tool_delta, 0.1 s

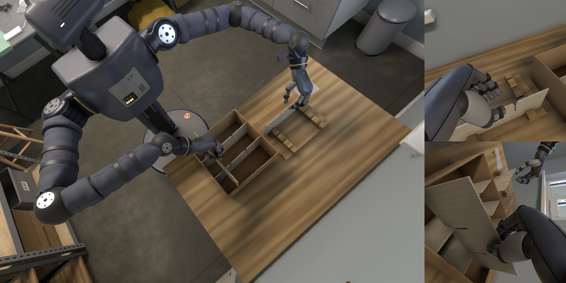R -96 740 208, 36 85 -39, 72 1 69, 0, tips 15 39 125, 20 53 126, 4 53 125, -13 52 122, -28 49 110. L 204 762 422, -34 89 -31, -59 5 81, 18, tips 15 -30 124, 21 -64 125, 4 -63 125, -12 -64 121, -28 -65 109. Base. Camera 924, -13 93 34, 99 14 0

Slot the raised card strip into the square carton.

R504515509500500500500t501510497i500493497m500498499r500500500l500500500 L500500500t500500500 B500500500
